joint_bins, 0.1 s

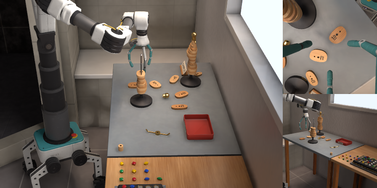R joints 59 59 -77 121 69 -86 -21, 478 -262 134, 0 0 -100, 16 99 0, 98, tips 0 -56 200, 48 28 199, -48 28 199. Torso joints 482. Base. Camera -367 -2156 1285, 34 77 -54, 91 -41 0

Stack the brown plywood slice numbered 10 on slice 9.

120 130 125 129 119 134 137 144 128 128 128 128 128 128 128 128 128 128 128 128 128
